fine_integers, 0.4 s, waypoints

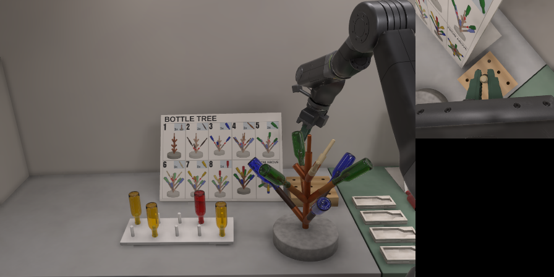R 615 -409 203, 38 0 -92, 5 -100 3, 9. Base. Camera -10 685 712, 64 -67 -37, -73 -68 -5
61493,-40863,20349,30666,893,6054,924,0,0,0

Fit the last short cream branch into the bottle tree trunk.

54779,-33142,31690,30462,1029,811,0,-10,5,0
